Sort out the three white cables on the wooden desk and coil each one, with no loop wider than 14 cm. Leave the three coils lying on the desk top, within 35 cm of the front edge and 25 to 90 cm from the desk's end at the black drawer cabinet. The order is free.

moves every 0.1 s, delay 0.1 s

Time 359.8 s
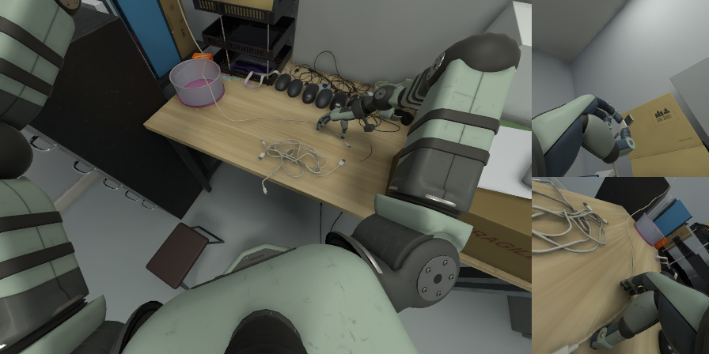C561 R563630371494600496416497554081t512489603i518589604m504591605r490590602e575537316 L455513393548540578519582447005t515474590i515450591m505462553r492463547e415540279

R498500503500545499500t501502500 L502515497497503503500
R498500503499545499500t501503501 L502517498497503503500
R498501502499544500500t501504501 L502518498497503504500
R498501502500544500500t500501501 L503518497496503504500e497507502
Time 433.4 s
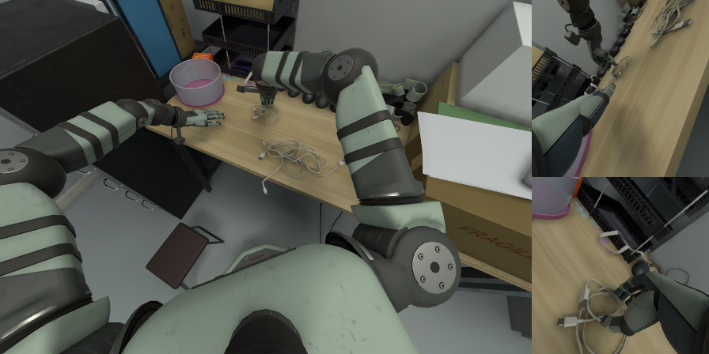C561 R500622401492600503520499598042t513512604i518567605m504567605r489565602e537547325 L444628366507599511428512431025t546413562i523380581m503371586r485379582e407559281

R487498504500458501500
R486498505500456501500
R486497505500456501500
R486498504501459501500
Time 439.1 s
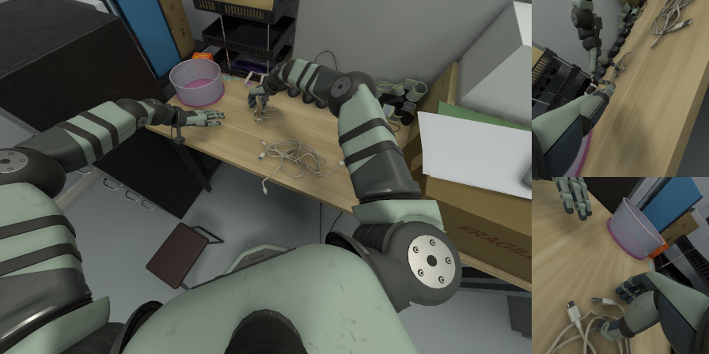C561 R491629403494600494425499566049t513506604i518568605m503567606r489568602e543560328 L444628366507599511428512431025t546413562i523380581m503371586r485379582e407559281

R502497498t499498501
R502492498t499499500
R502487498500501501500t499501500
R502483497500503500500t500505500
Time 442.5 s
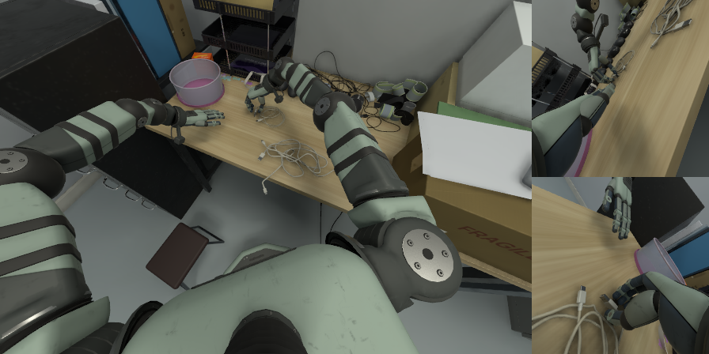C561 R490628400495600501402495517019t513523605i518555605m503555605r489556602e538571329 L444628366507599511428512431025t546413562i523380581m503371586r485379582e407559280

R501499496
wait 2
R500498497
hold
R500499497t500504500i500497500m500496500r500496500
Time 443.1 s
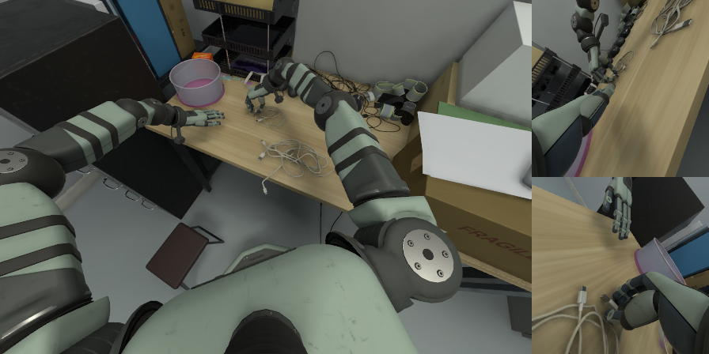C561 R490628400495600501402495517019t513523605i518555605m503555605r489556602e538570329 L444628366507599511428512431025t546413562i523380581m503371586r485379582e407559280

Rt500505500i500496500m500495500r500494500
Rt500505500i500496500m500495500
Rt500505500i500495500m500495500r500494500
Rt500505500i500495500m500495500r500494500
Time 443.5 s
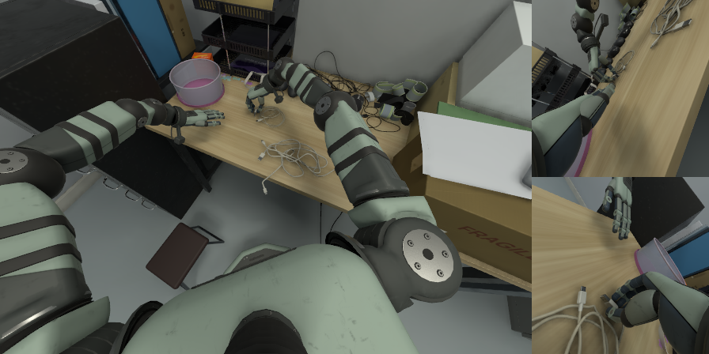C561 R489628400495600501402495517010t513529605i518551605m503550605r489550603e538570329 L444628366507599511428512431025t546413562i523380581m503371586r485379582e407559280

Rt500505500i500495500m500495500r500494500
Rt500505500i500495500m500494500r500494499
R502496496t500503499i500498499m500499499
R504491493t501507497i499497498m500498498
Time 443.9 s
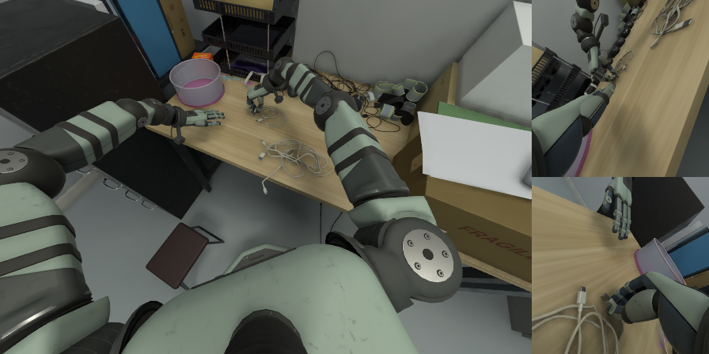C561 R490628400495600501402495517004t513530605i518547606m503546606r489543602e539569329 L444628366507599511428512431025t546413562i523380581m503371586r485379582e407559280

R507487491500497500500t501510496i499496498
R511488488500493500500t501511496i499494498m501496498r500499500
R514492486500490500500r500498500
R516495485500487500500
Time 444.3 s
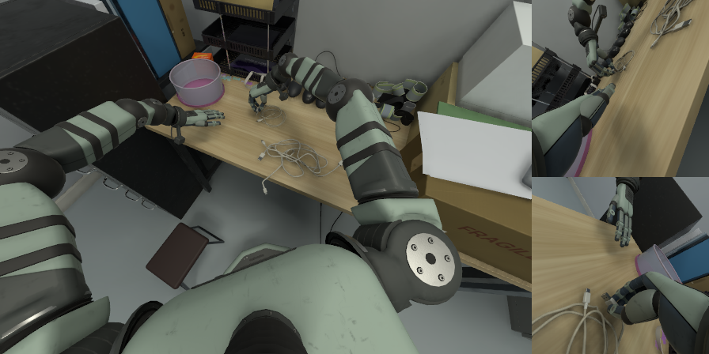C561 R494624396495600501401495509003t513532604i517548605m504547605r489542602e545562329 L444628366507599511428512431025t546413562i523380581m503371586r485379582e407559280

R518498485500486500500i500494498m500496499
R518499486500486500500
R517501487500487500500
R515503489500487500500
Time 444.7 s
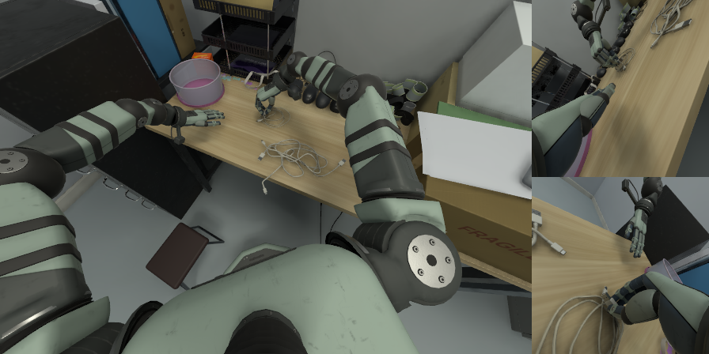C561 R501624391495600500401495488003t513532604i517548605m503547606r489541602e549561329 L444628366507599511428512431025t546413562i523380581m503371586r485379582e407559280

R511505492500490500500
R506506496500495500500
R503506497
hold
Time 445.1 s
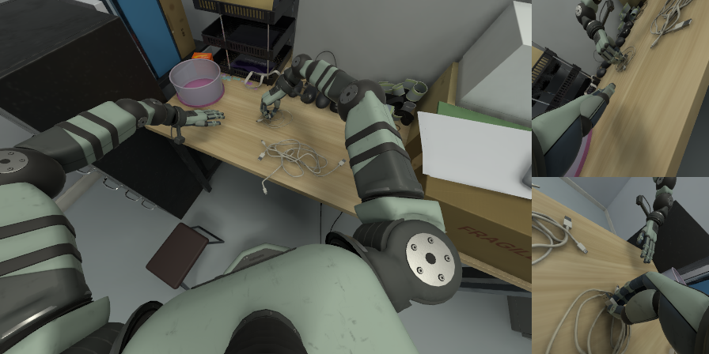C561 R504626389495600499402495479003t513532604i517548605m503547606r489541602e550565329 L444628366507599511428512431025t546413562i523380581m503371586r485379582e407559280

R500500498500500500500
hold
R500499498
hold
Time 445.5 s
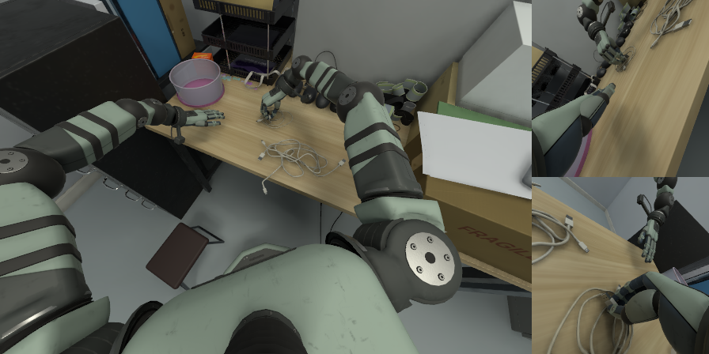C561 R504627389495600499402495479003t513532604i517548605m503547606r489541602e550565329 L444628366507599511428512431025t546413562i523380581m503371586r485379582e407559280

hold
hold
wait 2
R497499497500497500500
R493499495500495500500
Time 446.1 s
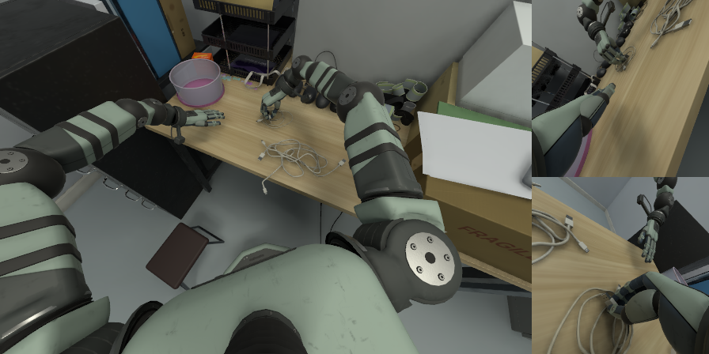C561 R504627389495600499403495478003t513532604i517548605m503547606r489541602e549566329 L444627366507599511428512431025t546413562i523380581m503371586r485379582e406559280

R492500494500494500500
R492499495500494500500
R493500495500494500500
R493499494500494500500
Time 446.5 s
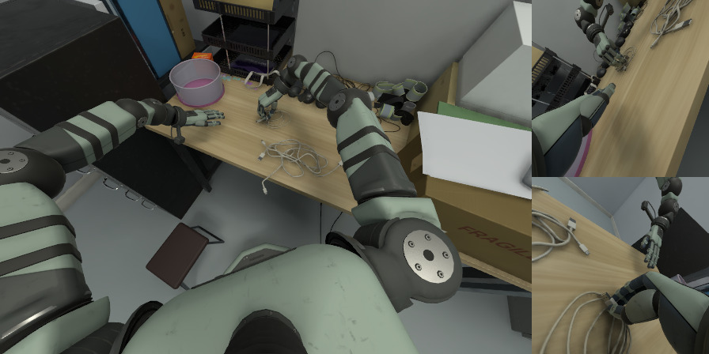C561 R501627388495600498405495469003t513532604i517548605m503547606r489541602e544570329 L444628366507599511428512431025t546413562i523380581m503371586r485379582e407559280

R496499495500496500500
R498499496
hold
hold
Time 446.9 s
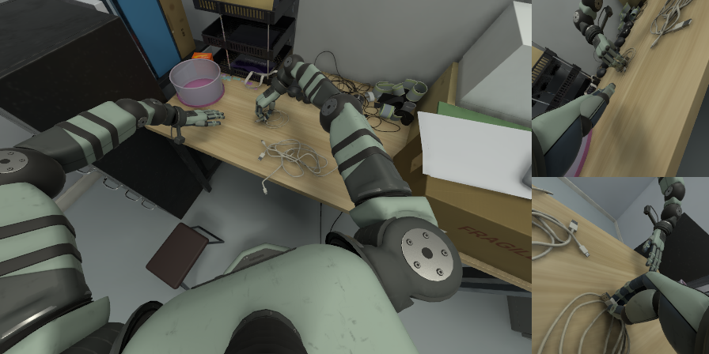C561 R499627388495600498406494466003t513532604i517548605m503547606r489541602e542572329 L444628366507599511428512431025t546413562i523380581m503371586r485379582e407559280

hold
hold
hold
R501500496
hold
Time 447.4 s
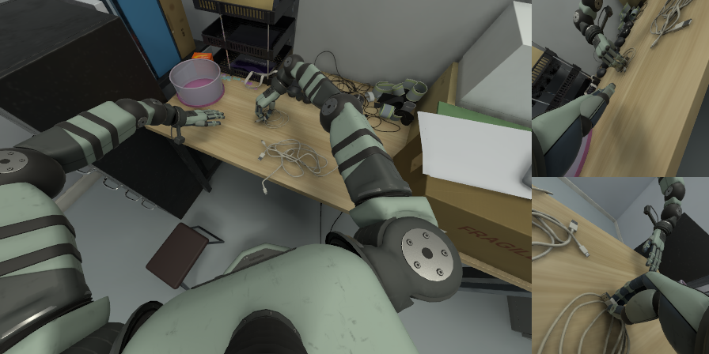C561 R499627388495600498406494466003t513532604i517548605m503547606r489541602e542572329 L444628366507599511428512431025t546413562i523380581m503371586r485379582e407559280

hold
hold
R500500497t500507498i500495499m500498499r500502500
R500501497t500500499i500502499m500503499r500508501
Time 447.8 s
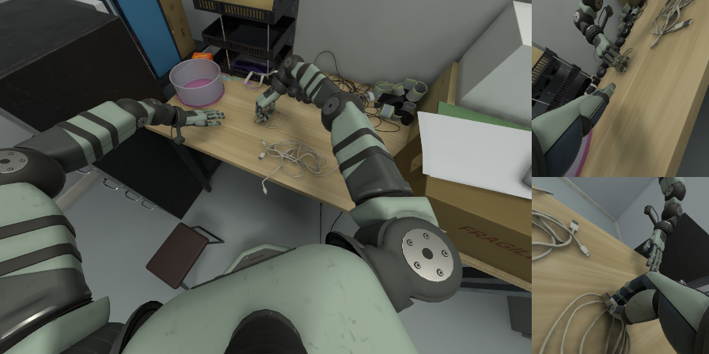C561 R500627387495600498406494466003t513532604i517548605m503547606r489541602e543572329 L444628366507599511428512431025t546413562i523380581m503371586r485379582e407559280

R500501497t500491500i500508500m500508500r500515501
Rt500489500i500511500m500512500r500516501
Rt500489500i500510500m500511500r501510499
Ri500505500m500510500r500506499
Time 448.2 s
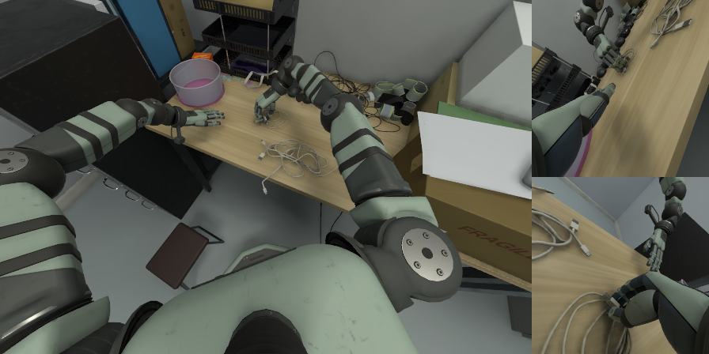C561 R500627388495600498406494466019t513524604i518556605m503554605r489555603e542572329 L444628366507599511428512431025t546413562i523380581m503371586r485379582e407559280

Rt500497500m500507500
Rr500502500
hold
hold
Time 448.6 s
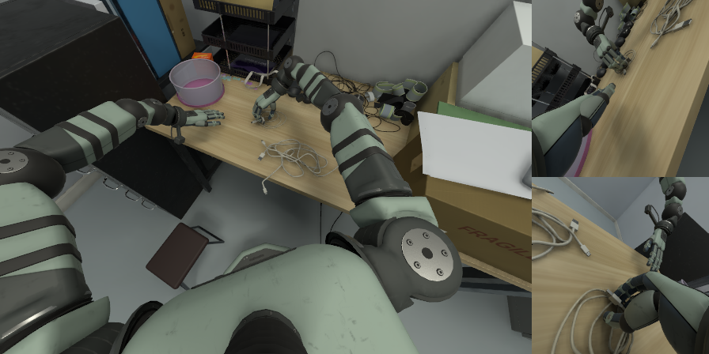C561 R499628387495600498406494466029t513519604i518559605m503562605r489559602e542572329 L444628366507599511428512431025t546413562i523380581m503371586r485379582e407559280

Rt500501500m500500501
R501498497m500499501
R501492497
R501485498m500498500
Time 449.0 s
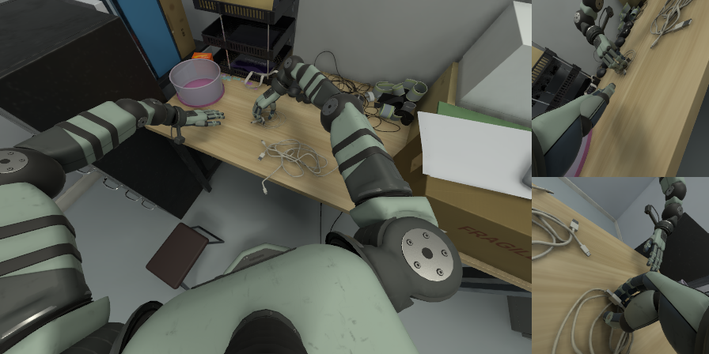C561 R500627387495600498406494466028t513520604i518559605m503562606r490559602e543571329 L444628366507599511428512431025t546413562i523380581m503371586r485379582e407559280

R501481498501501500500m500498500
R502480498501504500500m500498500
R504480498500509500500
R504479498500513500500
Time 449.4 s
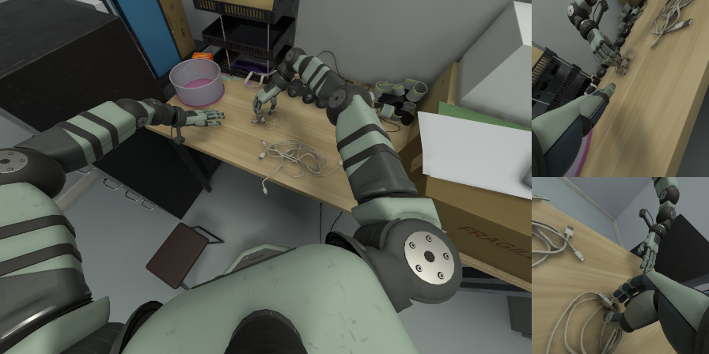C561 R500621388495600498405495468027t513520604i518559605m503560606r490559602e545565329 L444628366507599511428512431025t546413562i523380581m503371586r485379582e407559280

R505479498500514500500
R505479498500515500500
R505480499500515500500
R505481499500514500500
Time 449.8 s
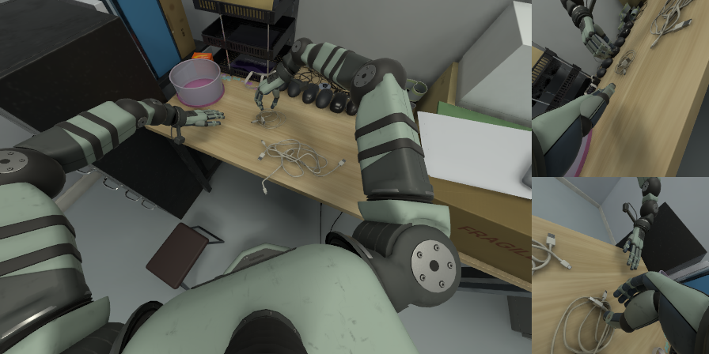C561 R502611388495600499401495491026t513520604i518559605m503559606r490559602e554548326 L444628366507599511428512431025t546413562i523380581m503371586r485379582e407559280

R503488499500509500500
hold
hold
R500499498
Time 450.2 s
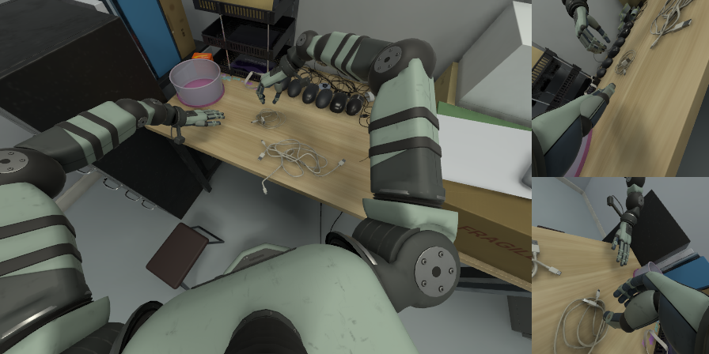C561 R503607388494600500400494502026t513520604i518559605m503559606r490559602e556545324 L444627366507599511428512431025t546413562i523380581m503371586r485379582e407559281

hold
hold
hold
hold
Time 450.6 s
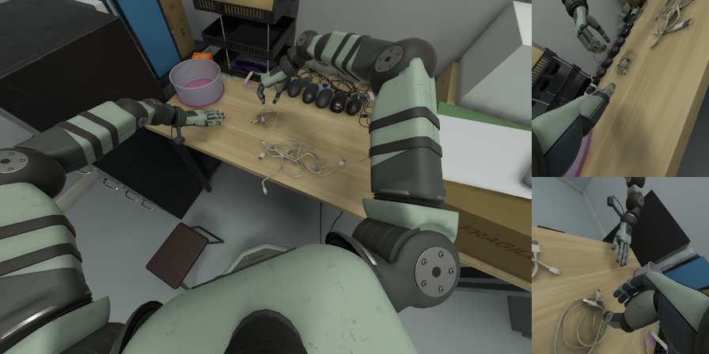C561 R503607388494600500400494502026t513520604i518559605m503559606r490559602e556544324 L444628366507599511428512431025t546413562i523380581m503371586r485379582e407559281

R499500500
hold
R499499499
hold
hold
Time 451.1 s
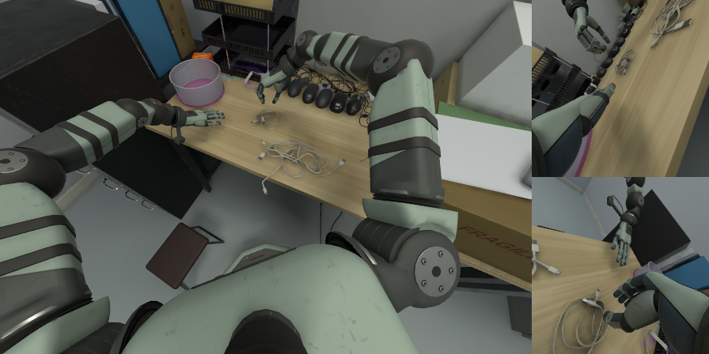C561 R503607388494600500400494502026t513520604i518559605m503559606r490559602e555545324 L444628366507599511428512431025t546413562i523380581m503371586r485379582e406559281

hold
R500499499 Lt503501501i499501502
Lt516516510i498508509m500505505r500501502
Lt518540525i497518517m500518513r501509508
Lt501564537i496526519m500531517r503518514
Lt465578534m500531514r503522515
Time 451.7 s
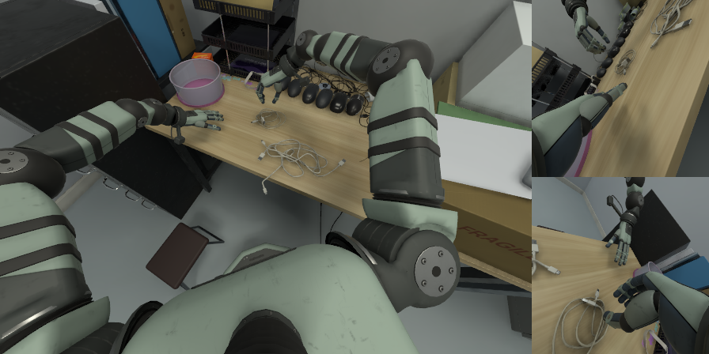C561 R503607388494600500400494502026t513520604i518559605m503559606r490559602e555545324 L444628366507599511428512431041t564445584i520394596m503387598r486387590e407559280

Lt454564520i498516508r503517510
Lt462539506m500511503r502514506
Lt481520498m500505501r501510504
hold
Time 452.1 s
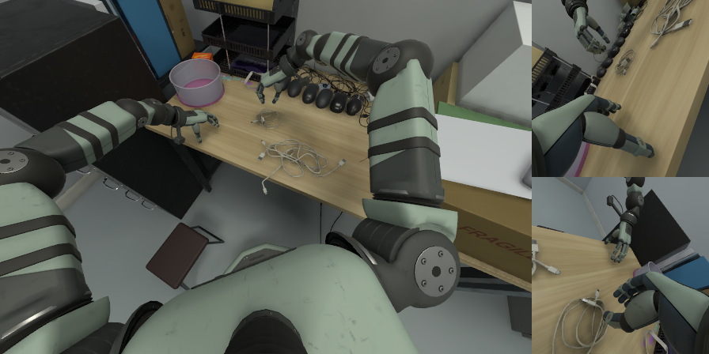C561 R503607388494600500400494502026t513520604i518559605m503559606r490559602e555545324 L444628366507599511428512431081t519507605i518414605m504409605r489407601e407559280

R508503499501499500500 L507499500500501502500t493504499
R523511502502497499500 L520499503499502503500i500497499
R535518504502495499500 L530499506498503504500t496500500
R539520505502495500500 L534500507498504505500
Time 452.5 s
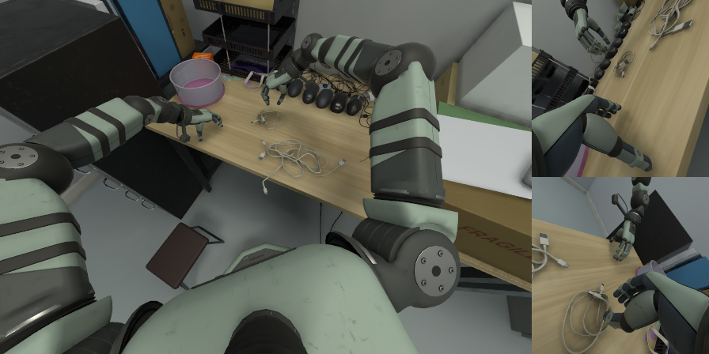C561 R511612390495600502400495497026t513520604i518559605m503559606r490559602e559548325 L451628368503600509426509433081t513510603i518413605m504410605r489410602e413558284

R538519504502495500500 L533500507498503505500
R534518503502495499500 L531499506498503505500
R527519502502496499500 L528500506498503504500
R518520501502497499500 L523502505
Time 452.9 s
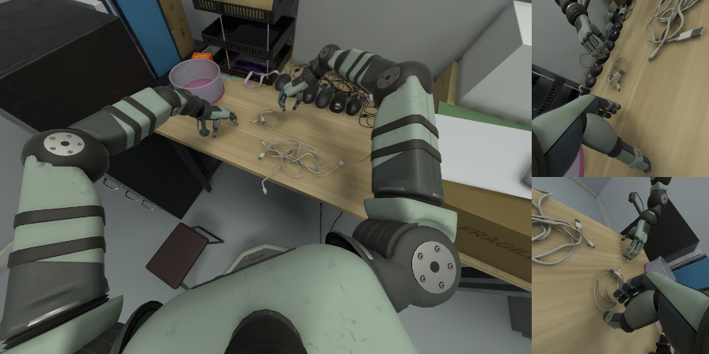C561 R526620392496600504401496490026t513520604i518559605m503559606r490559602e564556326 L464628371496600506423501437081t513511603i518412605m504410605r489410602e426558290

R510520500 L519504505
R504519499 L517504505
R501515498 L512503503
hold
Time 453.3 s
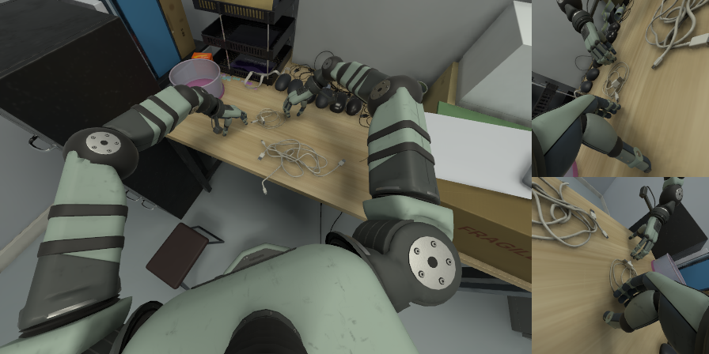C561 R529629392496600505401497489026t513520604i518559605m503559606r490559602e564561327 L471630374496600505422500437081t513511603i518412605m504410605r489410602e433560292

hold
L499499499
hold
R500499498
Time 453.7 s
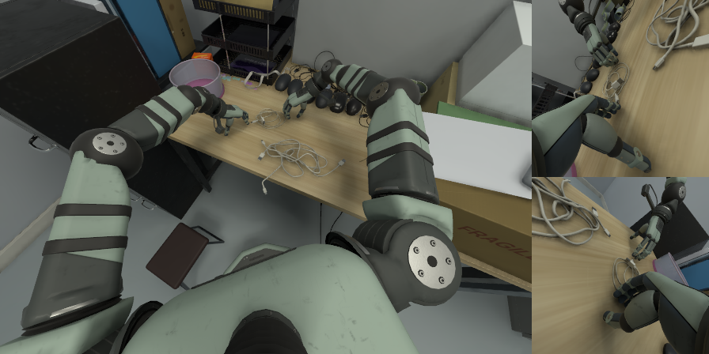C561 R529629392496600505401497489026t513520604i518559605m503559606r490559602e564562327 L471630374496600505422500437081t513511603i518412605m504410605r489410602e434561292

R498499498 L502499498
R495500497 L506500499
R493500496 L509500500
R492500495 L510500501
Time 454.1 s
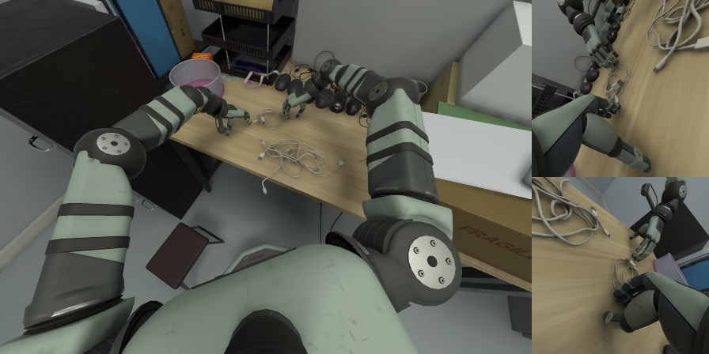C561 R527629392496600505401497489027t513520604i518559605m503559606r490559602e563561327 L474630375496600505422500437081t513511603i518412605m504410605r489410602e436561293

R492500496 L510499502
R492500496 L510499502
R492500496t500501501 L510499502
R491500496 L510500502
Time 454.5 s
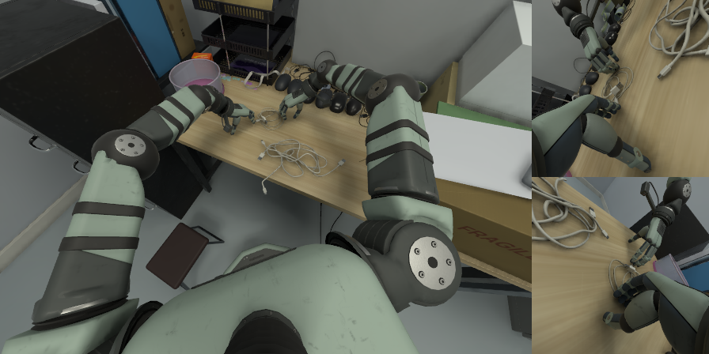C561 R524629391496600505401497489028t512519605i518559605m503559606r490559602e562560327 L478630376496600505422500437081t513511603i518412605m504410605r489410602e441563293

R493500497 L507500501
R496501497t500503500
Rt500503499
Rt500504499
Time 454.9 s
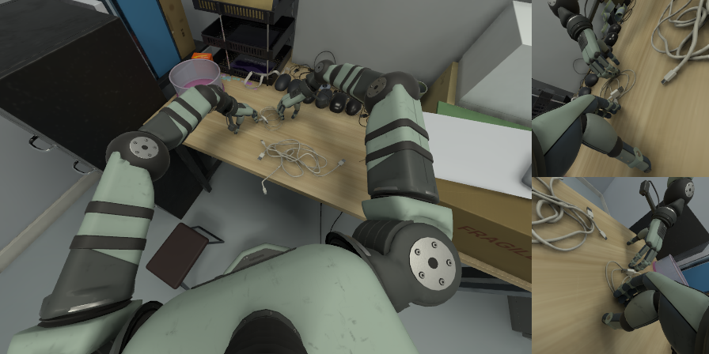C561 R523629391497600505401497489029t512518605i518559605m503559606r490559602e561559327 L480630377496600505422500437081t513511603i518412605m504410605r489410602e444564294

Rt501504499
R499501498500500501500
Rt501503499
L499498497
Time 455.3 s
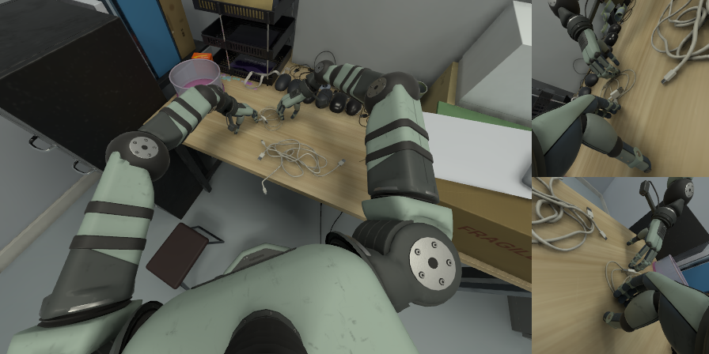C561 R523629391496600505401497489026t512520605i518559605m503559606r490559602e561559327 L480630377496600506422500437081t513511603i518412605m504410605r489410602e444564294

hold
hold
R499500498m500500499
Rt501500500
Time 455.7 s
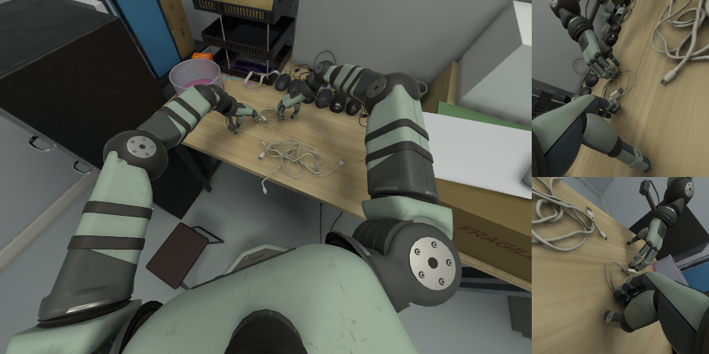C561 R522629391496600505401496489024t512522604i518559605m503558605r490559602e562559327 L480630377496600506422500437081t513511603i518412605m504410605r489410602e443564294

hold
Rm500501500
Rt501499501
R500500498m500500501 L498499497
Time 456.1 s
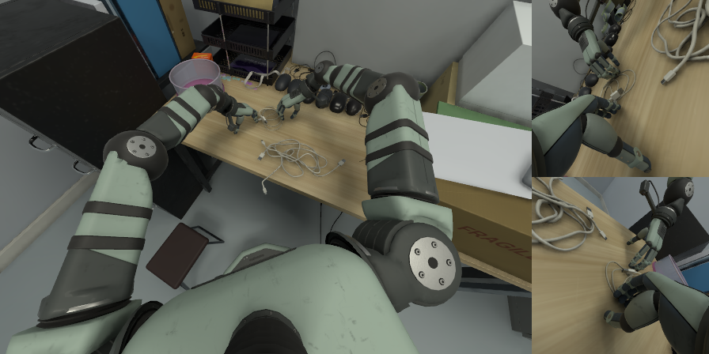C561 R522629391496600505401496489025t513521604i518559605m503559605r490559602e562559327 L480630377496600506422500437081t513511603i518412605m504410605r489410602e443564294

R505500499 L493499496
R510500501 L488498494
R513498501t500497500 L485497492
R513495500500501500500 L483494492e485497497
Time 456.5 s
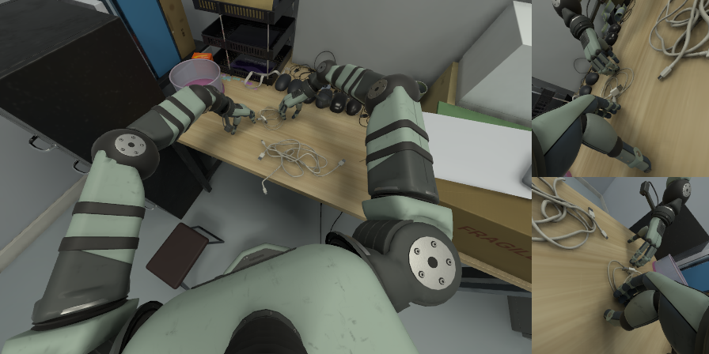C561 R526629392496600505401496489024t513522604i518559605m503558605r490559602e563560327 L476630375496600506422500437081t513511603i518412605m504410605r489410602e438561293

R511489498499506500500 L482489491
R508482496498512500500 L481483488
R506477494498516500500e515471490 L479478487
R505475493498518500500 L479478487
